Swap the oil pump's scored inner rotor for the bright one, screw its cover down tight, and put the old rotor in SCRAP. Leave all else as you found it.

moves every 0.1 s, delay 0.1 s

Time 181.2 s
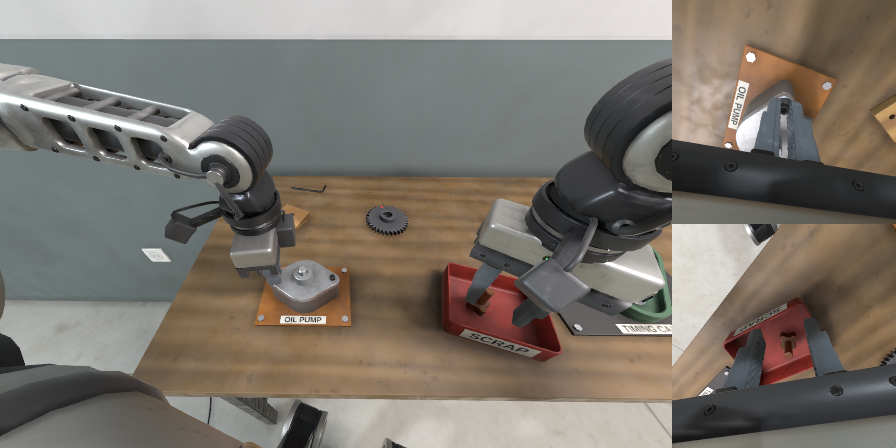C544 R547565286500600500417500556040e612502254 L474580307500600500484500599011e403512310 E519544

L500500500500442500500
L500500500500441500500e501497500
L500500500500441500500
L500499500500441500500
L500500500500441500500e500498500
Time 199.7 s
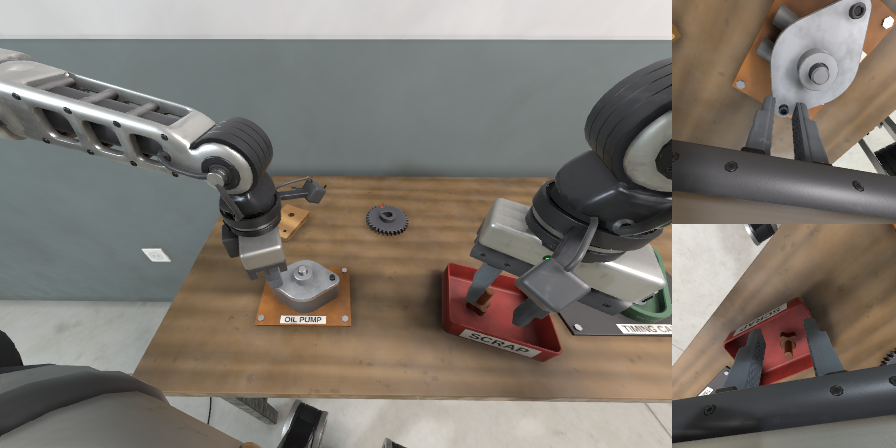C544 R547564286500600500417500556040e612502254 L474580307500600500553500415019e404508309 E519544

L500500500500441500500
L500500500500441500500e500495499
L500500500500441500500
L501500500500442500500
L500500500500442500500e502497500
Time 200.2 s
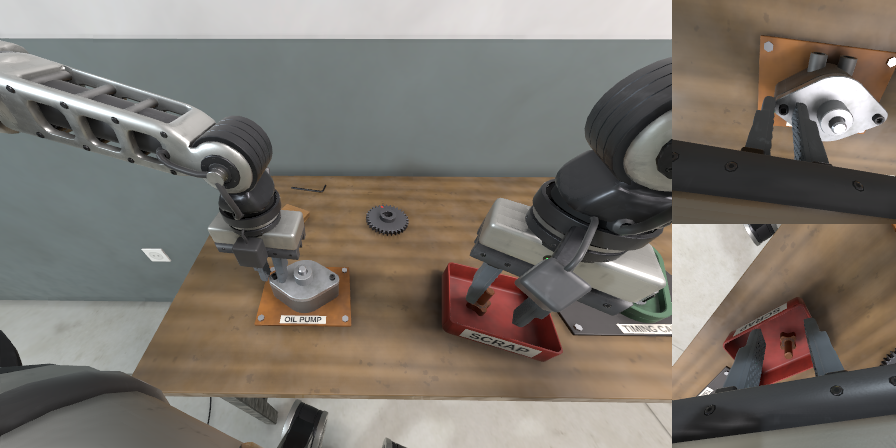C544 R547564286500600500417500556040e612502254 L474580307500600500600500510019e404506309 E519544

L500500500500441500500
L500500500500441500500e501495499
L500500500500449500481
L500500500500490500500
L500500500500534500500
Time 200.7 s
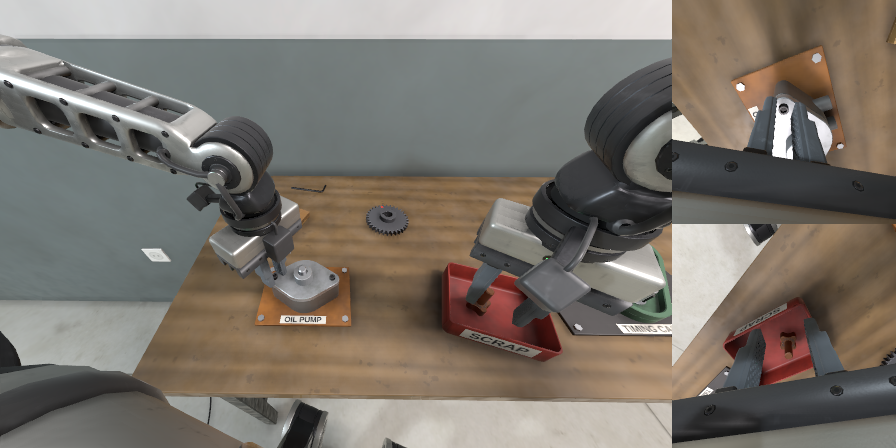C544 R547564286500600500417500556040e612502254 L474580307500600500549500587008e405505309 E519544

L500500500500555500500e499502500
L500500500500559500500
L500500500500559500500
L501500500500559500500e499502501
L501500500500559500500
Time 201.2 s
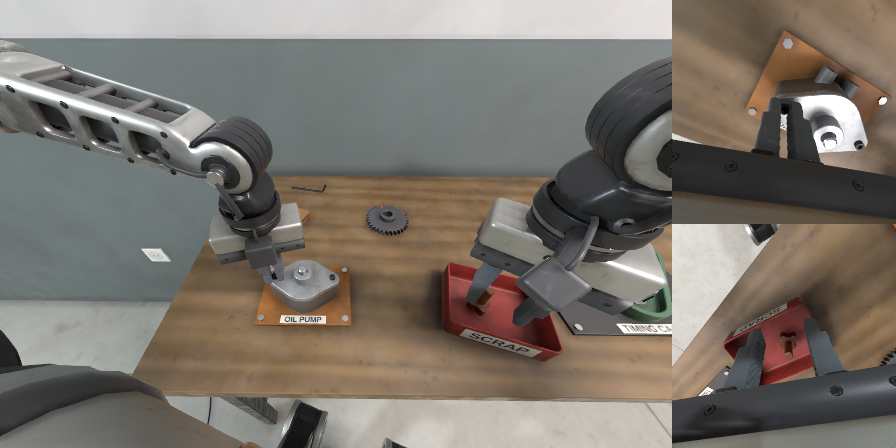C544 R547564286500600500417500556040e612502254 L474580307500600500600500504008e404506309 E519544

L501500500500559500500
L501500500500559500500e499503501
L501500500500559500500
L501500500500559500500e499501500
L501500500500559499500
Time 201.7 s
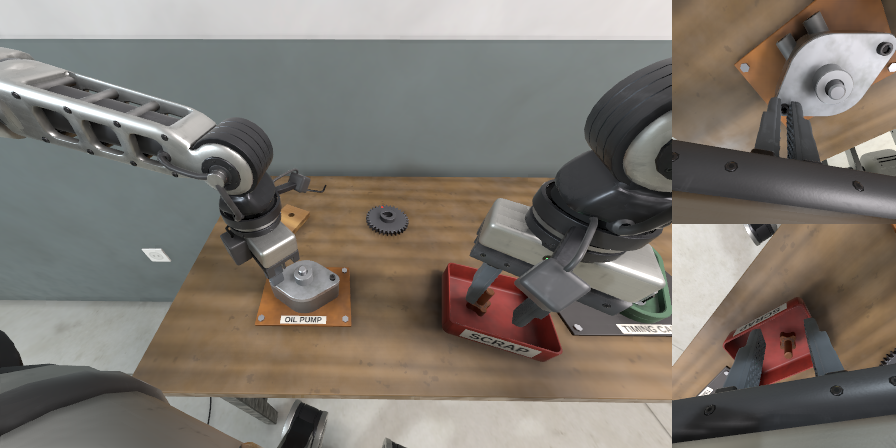C544 R547565286500600500417500556040e612502254 L474580307499600500548501412008e404508310 E519544

L501500500500559500500
L501500500500559500500e501502501
L501500500499559500500
L501500500499558500500e499500500
L501500500500558500500
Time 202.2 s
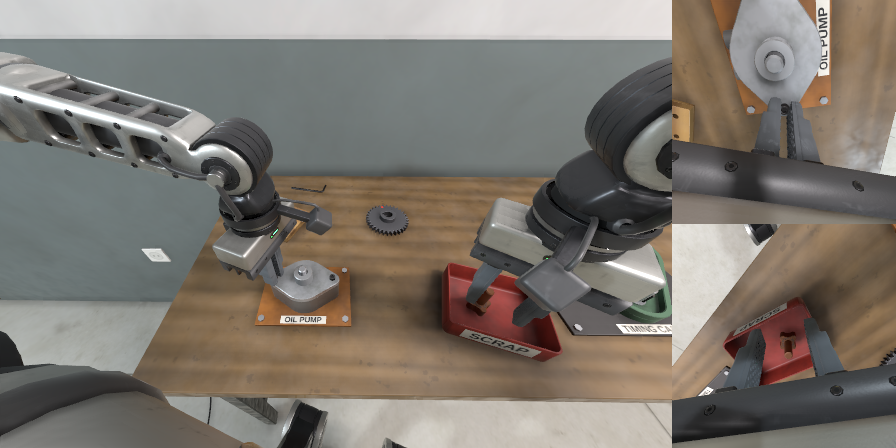C544 R547564286500600500417500556040e612502254 L474580307500600500443500418008e404509310 E519544

L501500499500559500500
L501500499500559500500e498501500
L501500500499559500500
L501500500500560500500
L501500501500560500500e499502501
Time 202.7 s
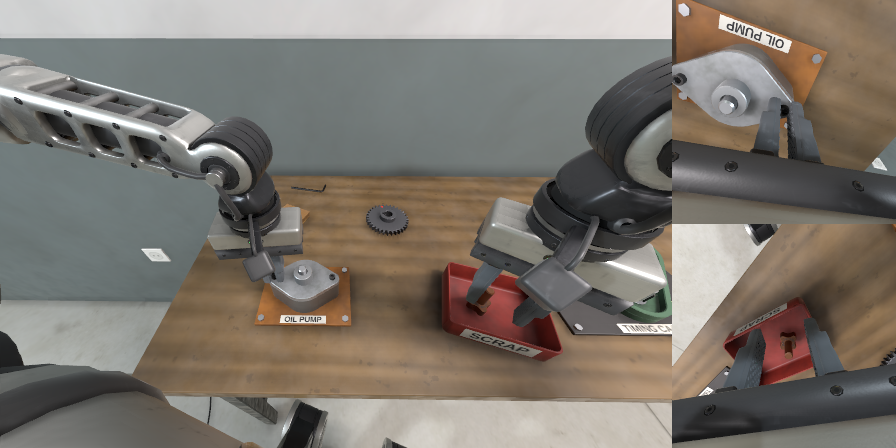C544 R547564286500600500417500556040e612502254 L474580307499600500401499513009e403511310 E519544

L501500500500559500500
L501500500500559500500
L501500500500559499500e499501499
L500500499500556500500
L500500499500535500500
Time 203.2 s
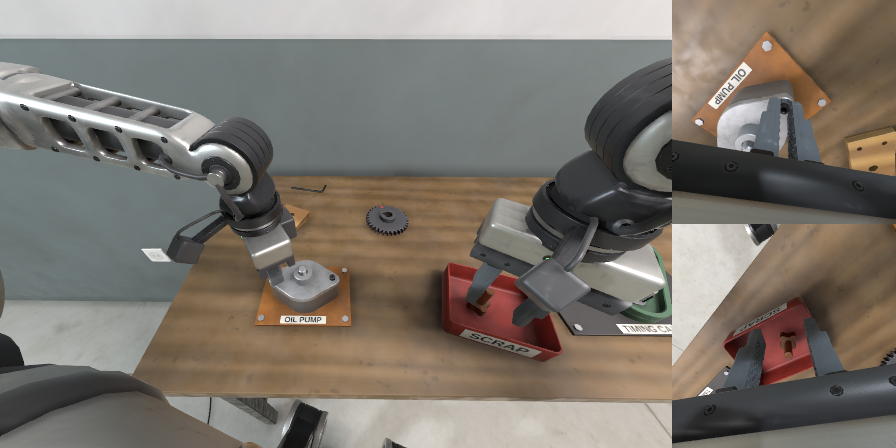C544 R547564286500600500417500556040e612502254 L474580307500600500467500594009e403512310 E519544

hold
L500500500499502500500
hold
hold
R497499501500506501486 L500500500500500500511
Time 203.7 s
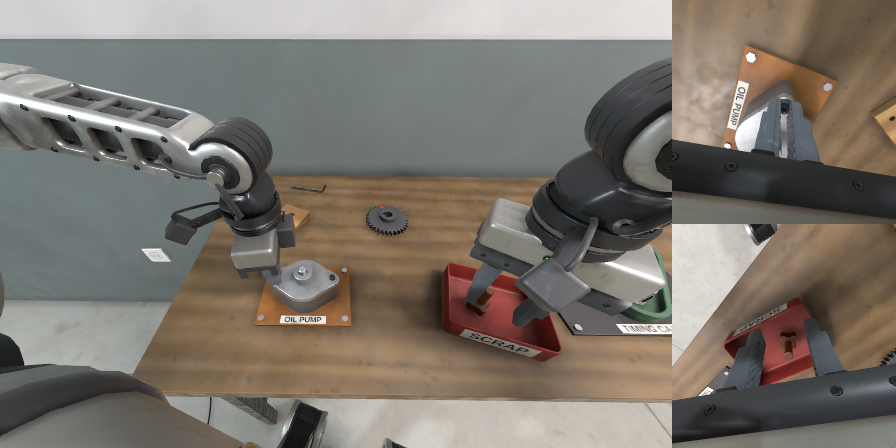C544 R547564286500600500417500556040e612502254 L474580307500600500487500599008e403512310 E519544

R494498503501514503500 L500499500
R488496505501526507500 L500493500
R483495507501536510500e500496498 L500485500500500500521
R480494508499541512500e499495498 L500477503500499500500
R479493509498543513500e499496498 L501475508500495500500
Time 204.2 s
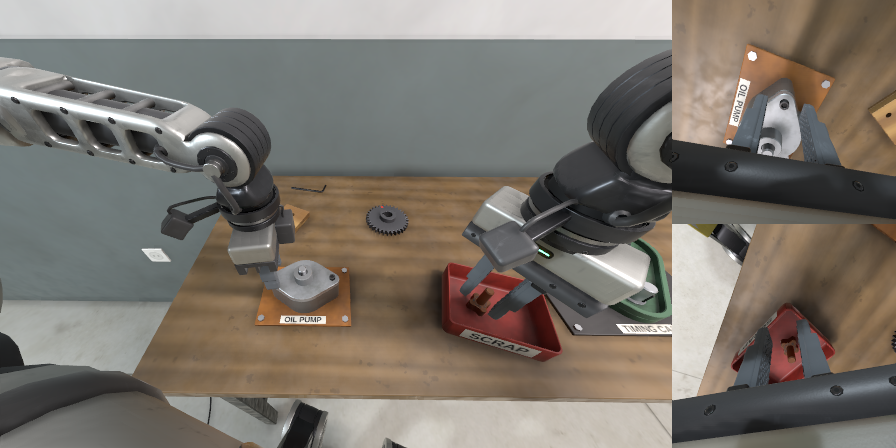C544 R541563288489599503450492586026e611501254 L474576307500600500487500599040e402510309 E519544

R479493509496544514500e500497498 L503483521500479500500
R479493509494544515500e500496498 L506492534500462501500
R479493509492543516500e499496499 L507498544500453500500
R479492509490543517500e499497499 L507501548500450500500
R479492509488542517500e498497500 L507502550500449500500
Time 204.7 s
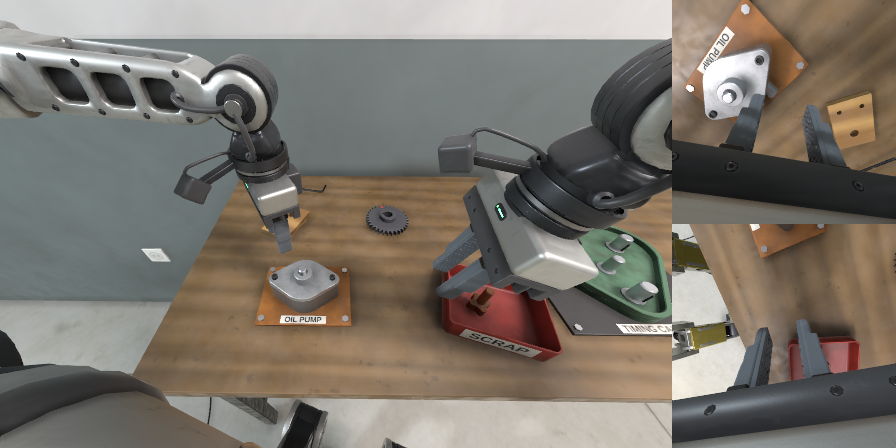C544 R530559293467594511531500595026e611499253 L477570323500600500434500575040e407507311 E519544

R480492509486541517500e498496500 L508503550500449500500
R480492509484540518500e497496501 L508503550501449500500
R479492509483539519500 L508502550501449500500
R479492508481538519500 L508502550501449500500e527497512
R480492508480537520500 L508502550501449500500e530498512
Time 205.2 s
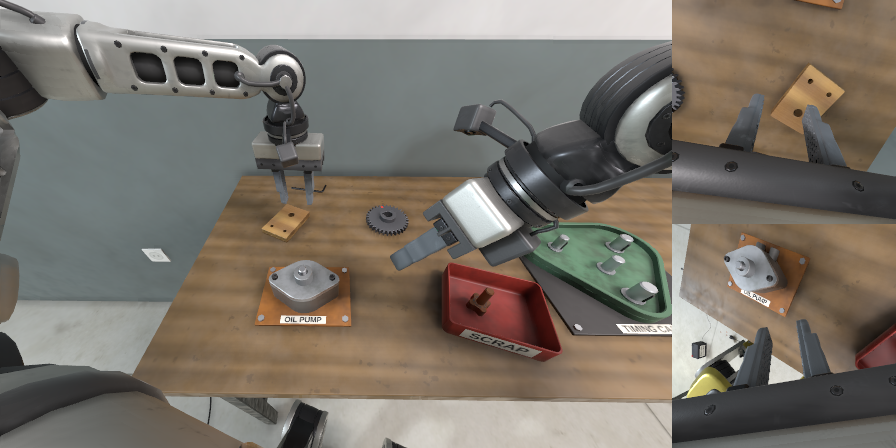C544 R518554298448584517580541543026e609496254 L481571351500600499401500488040e419506318 E519544

R481492508479535519500 L508502550501449500500e533501512
R482492507479530518500 L508502549500449500500
R487494506484522514500 L507502548500451500500
R492497504490514509500 L507503544501455500500
R496499501495507505500 L506502533501466500500
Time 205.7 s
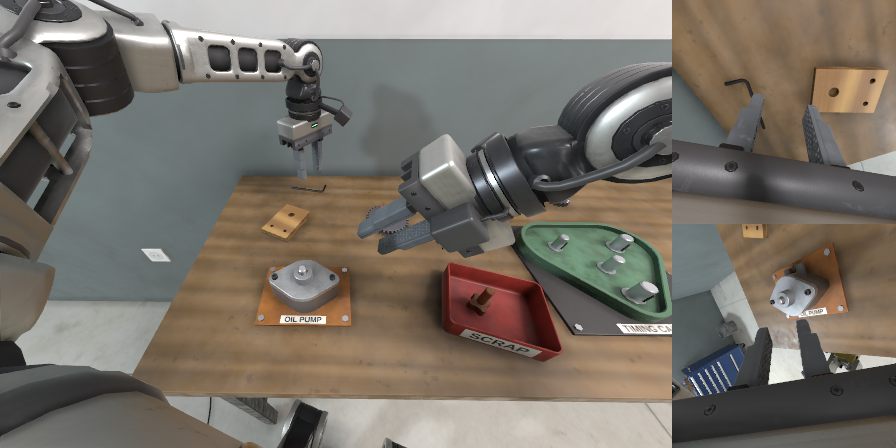C544 R509550302434572522570569481026e606493255 L485571377500600499451499413040e440509324 E519544

L504501521501478500500
L502501510501489500500
hold
hold
hold
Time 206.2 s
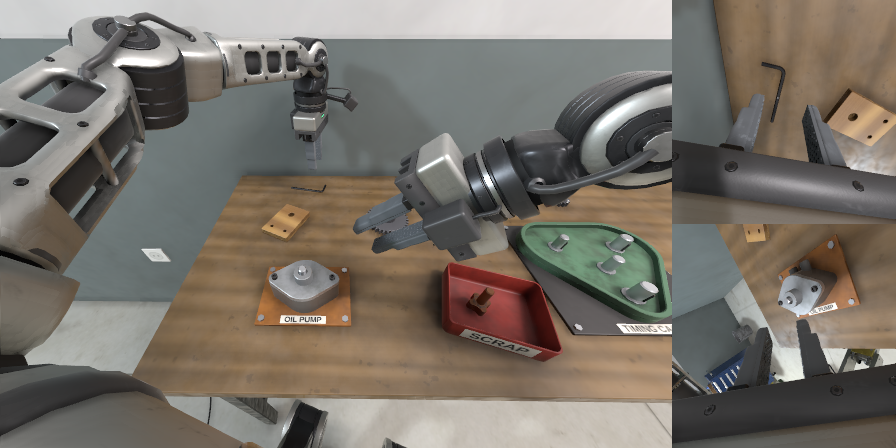C544 R509550302433571523567571476026e607494255 L486572385500600500479500402040e446512325 E519544

L498505501500501500486
L496511502
L494520503
L492525503
L491528502
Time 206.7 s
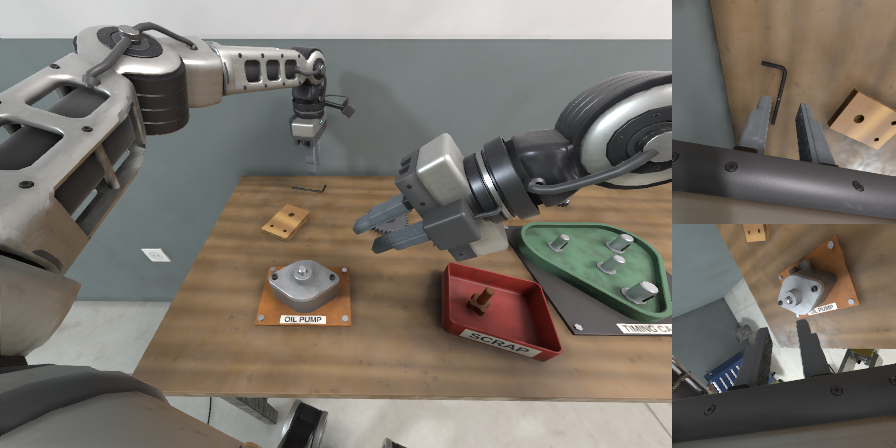C544 R509550302433571523567571477026e607494255 L484578386500600500478500402026e445516326 E519544

L492527502
L495524502
L497519501
L499514500
L499512500
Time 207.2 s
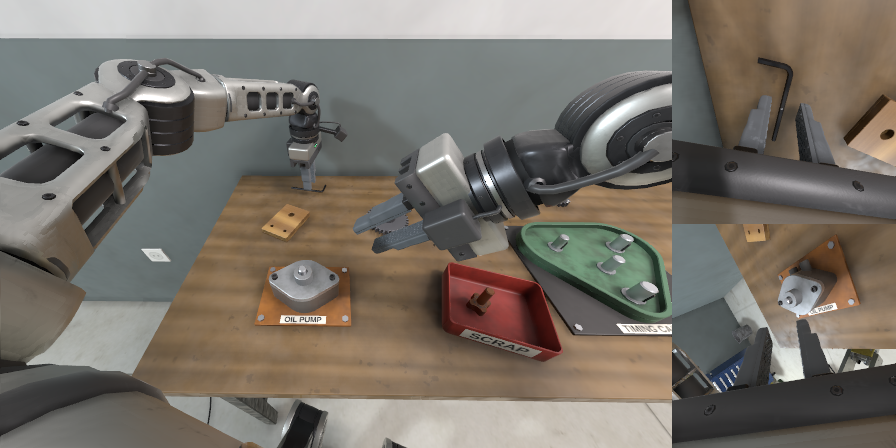C544 R509550302433571523567571477026e607494255 L481591387500600500478500403026e444522326 E519544

L500509500
L501506500
hold
hold
L500500500500500500474
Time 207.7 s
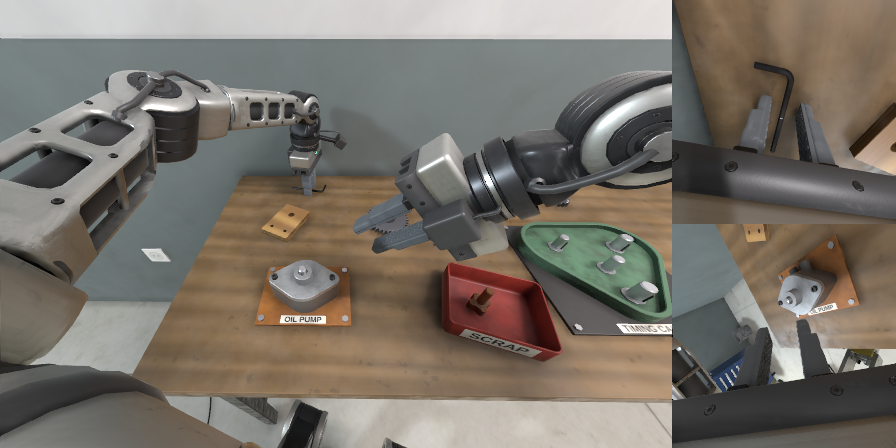C544 R509550302433571523567571477026e607494255 L481594387500600500478500403026e445523327 E519544

hold
hold
hold
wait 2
L500494500
L500485500
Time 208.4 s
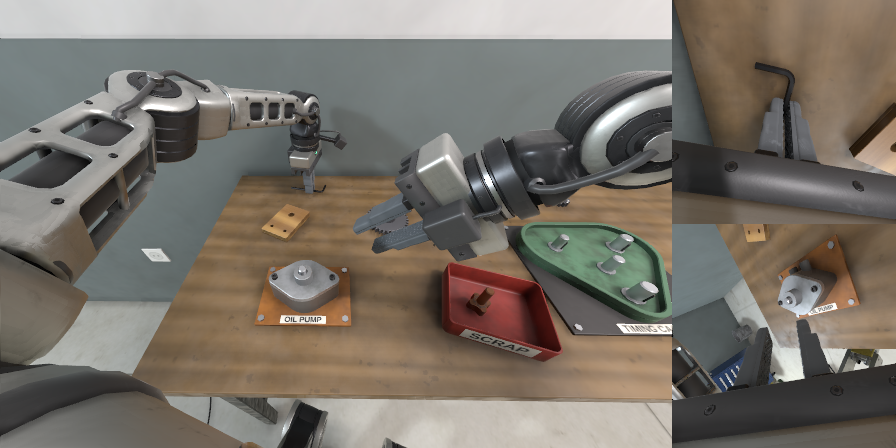C544 R509550302433571523567571477026e607494255 L481594387500600500478500403005e444523326 E519544

L500475500
L500469499
L501467496e497478497
L502467490499498499500
L506470478497488494500
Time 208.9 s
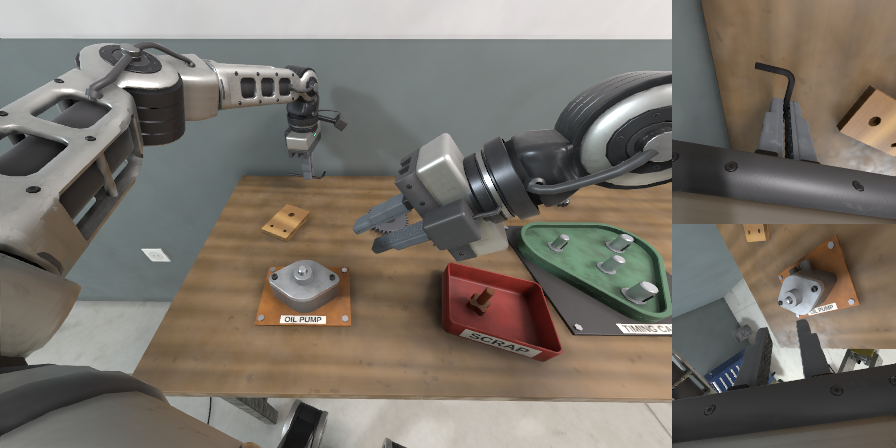C544 R509551302433571523567571477026e607494255 L482579385500600500478500402005e442513325 E519544

R500500500 L510473466494477489500
L512477457492472487500
L513480452490471487500
L513481451488472487500
L514481451487472487500
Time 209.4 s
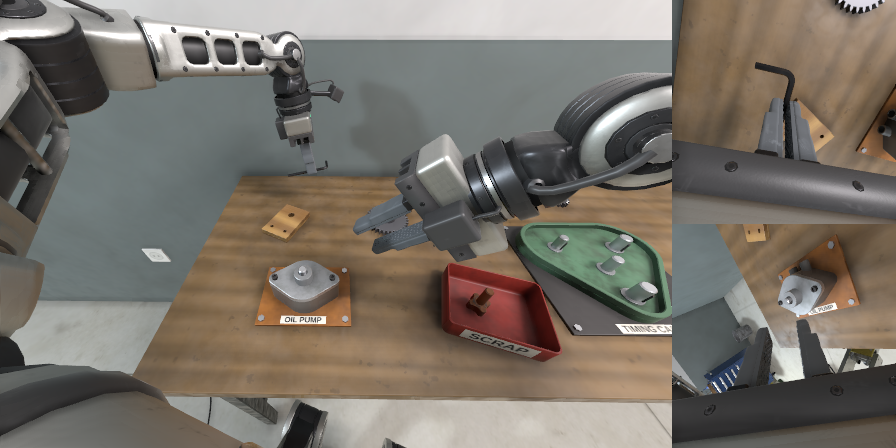C544 R509551302433571523567571477026e607494255 L487566364522597492521488403005e421506318 E519544

L514481450485472488500e468494482
L513480450484473489500
L513480451482474489500
L513480451481475489500
L513480451480476490500
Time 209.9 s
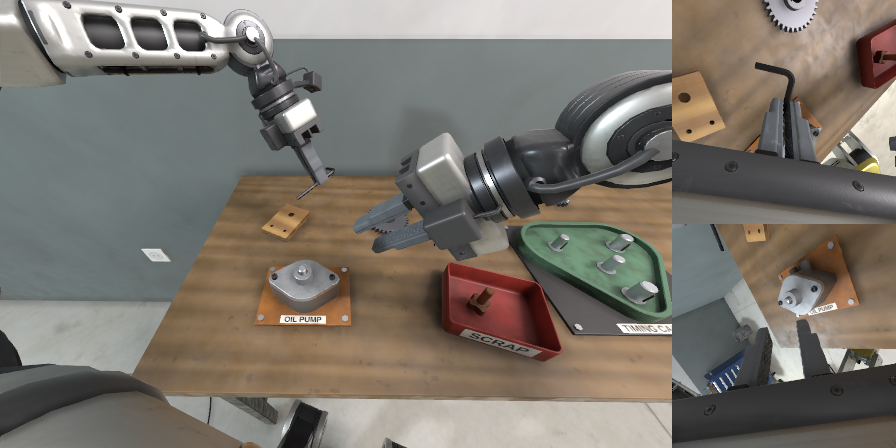C544 R509550302433571523567571477026e607494255 L494555338548586484558455432005e405504308 E519544

L513481452479477491500
L514485457480480492500e485502487
L516493464483485494500e492499492
L518505476489492496500e502498501
L519515487e511498509
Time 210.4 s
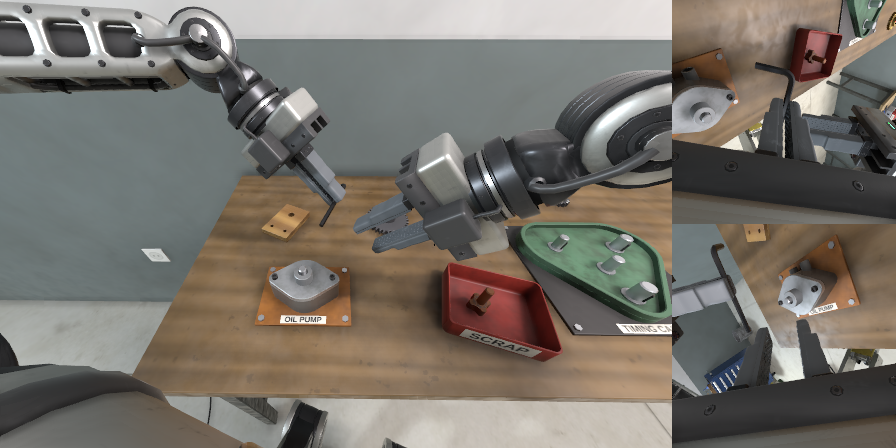C544 R509550302433571523567571477026e607494255 L502548315566571478567430476005e398504303 E519544

R497503501 L516516494
R494506502 L512513496
R491509503 L506507498
R490511503 L502502500
R491510503
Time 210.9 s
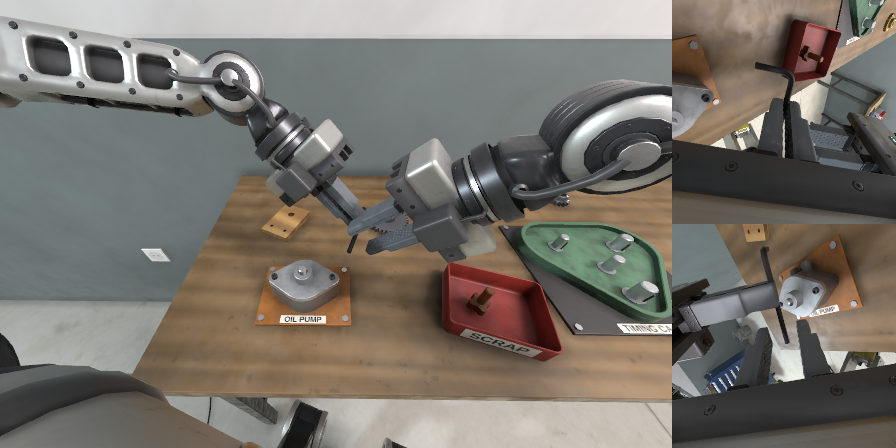C544 R506553303433571523567571477026e603493259 L509554312567571477567429477005e403504307 E519544

R493507503
R497504502
R499501500500500500474
hold
R500500500
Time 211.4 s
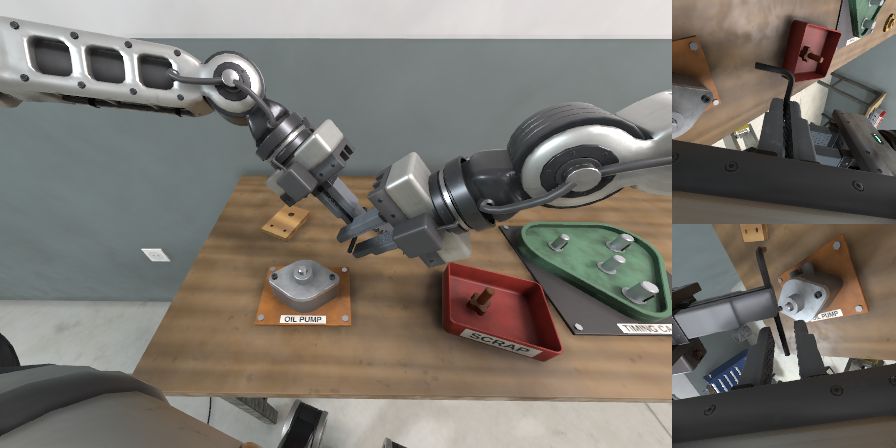C544 R503556304433571523567571477004e601492261 L509554312567571477567429477005e403504307 E519544

L500500500501499500500
hold
hold
hold
B500500501
B500500509
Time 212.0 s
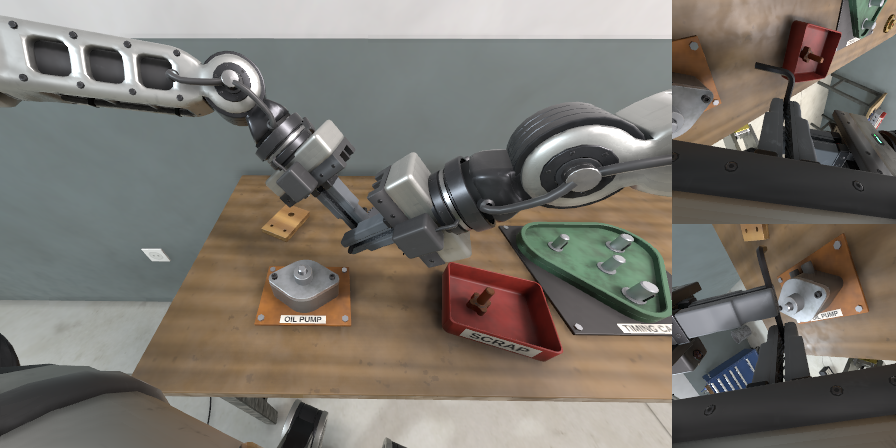C544 R503556304433571523567571477004e601492261 L509554312567571477567429477005e403504307 E519544

B500500525
B500500542
R499500500 L498500501 B500500555
R499500500 B500500563
R499500500500500500500 B500500565
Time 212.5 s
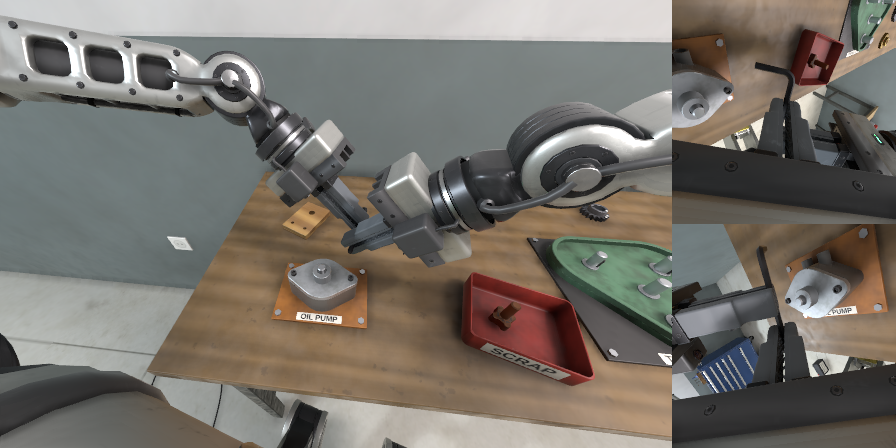C544 R503556304433571523567571477004e600492264 L508554312567571477567429477005e400504304 E519544

R500500500 B500500561
B500500551
B500500537
B500500520
L501499500
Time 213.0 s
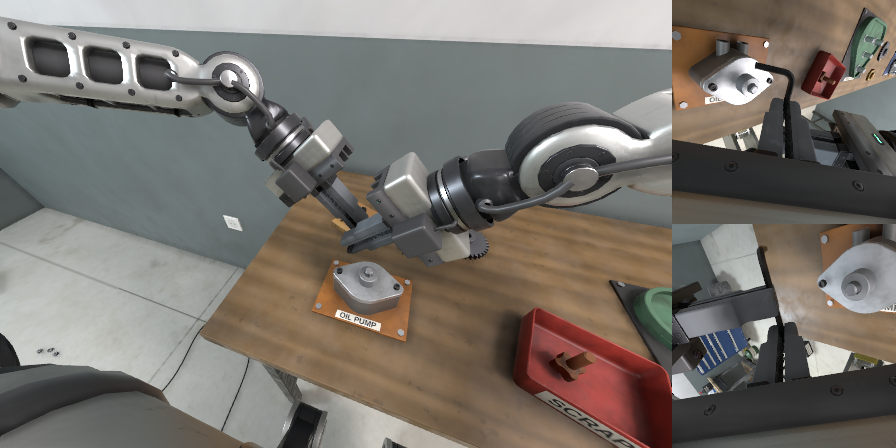C544 R503556304433571523567571477004e601492261 L508554312567571477567429477005e402504306 E519544

R502500499
hold
L500500500
hold
hold
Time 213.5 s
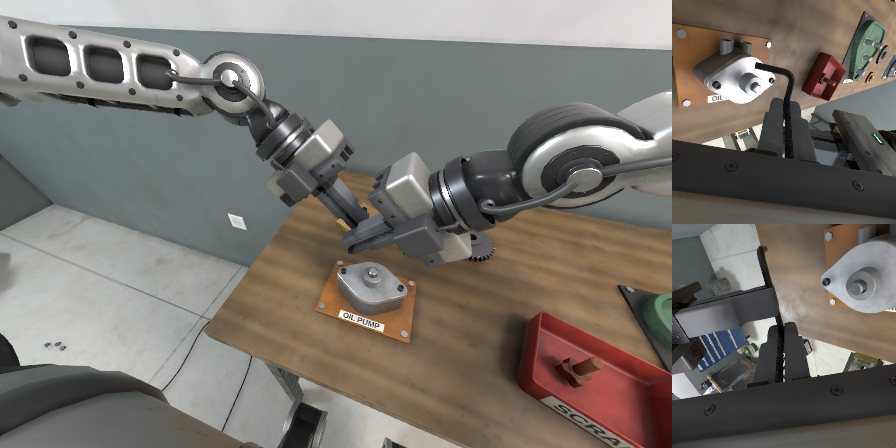C544 R503556304433571523567571478004e601492261 L509554312567571477567429477005e403504307 E519544

R500500500500500500500 L500500500500500500520
hold
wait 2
L499499500
L495495501
L490489503
